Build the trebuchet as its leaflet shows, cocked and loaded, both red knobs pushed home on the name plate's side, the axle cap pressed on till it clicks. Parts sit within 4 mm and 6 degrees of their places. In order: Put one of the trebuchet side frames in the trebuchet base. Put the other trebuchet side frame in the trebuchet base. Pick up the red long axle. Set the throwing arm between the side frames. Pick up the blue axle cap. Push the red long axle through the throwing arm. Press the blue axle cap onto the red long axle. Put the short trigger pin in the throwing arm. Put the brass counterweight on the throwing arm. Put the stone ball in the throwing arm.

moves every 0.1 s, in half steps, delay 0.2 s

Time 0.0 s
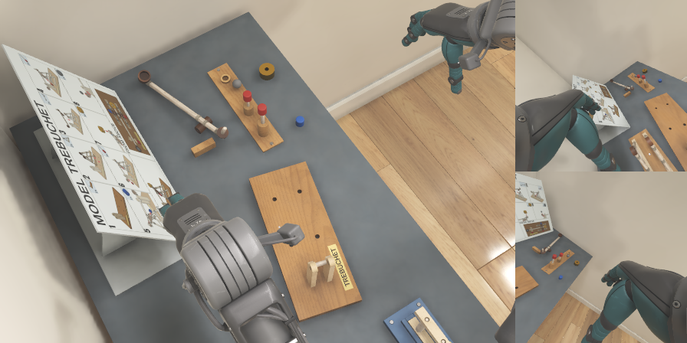C562 R561701405501600500446501584096t515488623i521606624m504606625r487607622e643712390 L474693326499600501553501415096t515512623i521394624m504394625r487393622e530696245

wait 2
Ri501500500r500489501
Ri502500500m501500500r500458494
Rm502500500r502436467
Rm502500500r503448447
Ri501500500r502476456
Rr501496478
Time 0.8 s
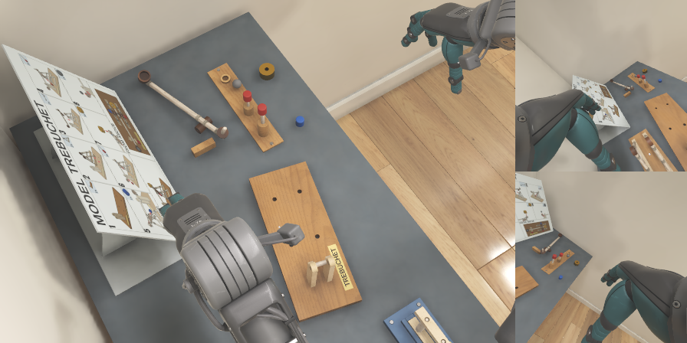C562 R561701405501600500446501584096t515488623i523605624m505606625r488564614e643712390 L474693326499600501553501415096t515512623i521394624m504394625r487393622e530696245

Rr500499493
Rr500500495
Rr500501496
Li501500500r500511501
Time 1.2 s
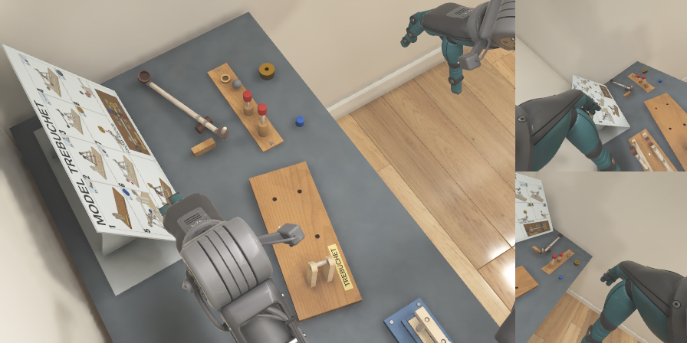C562 R561701405501600500446501584096t515488623i524605624m506606625r490539570e643712390 L474693326499600501553501415096t515512623i521394624m504394625r487393622e530696245

Li502500500m501500500r500542494
Lm502500500r502564467
Li502500500r503552448
Lr503525455
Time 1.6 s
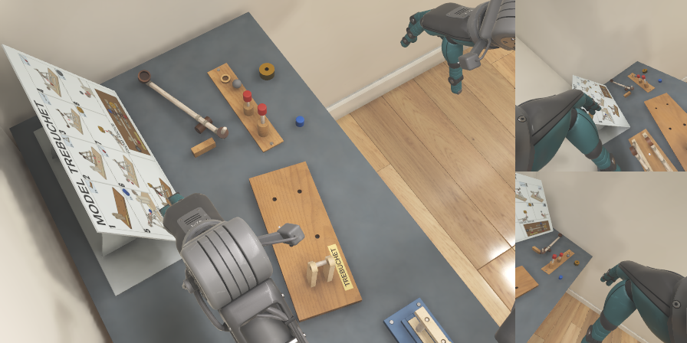C562 R561701405501600500446501584096t515488623i524605624m506606625r490540566e643712390 L474693326499600501553501415096t515512623i522395624m504394625r487409622e530696245

Lr501503475
Lr500500492
Lt500499500i500501500m500501500r500499496
L502504502500506500500t500488501i500515501m500512500r500500498
